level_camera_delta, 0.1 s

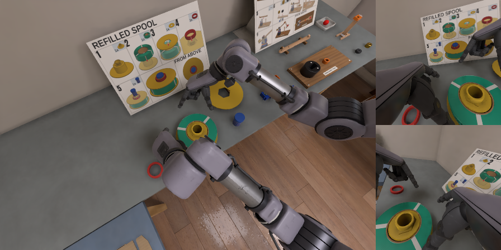R 23 541 315, -5 93 -36, -99 1 17, 71, tips 15 -12 122, 26 105 125, 5 43 74, -11 40 66, -27 37 59. L -41 541 174, 24 93 28, 78 -1 -62, 72, tips 15 13 123, 26 -105 124, 5 -43 74, -11 -40 66, -27 -38 59. Base. Camera 646, -1 92 40, 100 1 0

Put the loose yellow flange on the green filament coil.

Rt500499500i500500500m500500499r500500500l500500500 L500500500500500500501t500500500i500500500m500500500r500500500l500500500 B500499500
